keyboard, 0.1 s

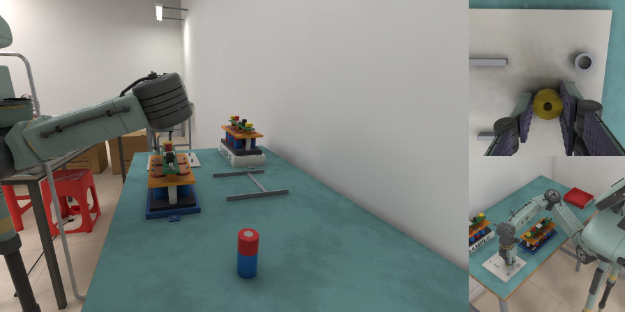R -254 256 827, 0 100 0, -96 0 -30, 25. Camera 284, 1 29 96, 100 -2 0

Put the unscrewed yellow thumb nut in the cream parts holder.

> z14
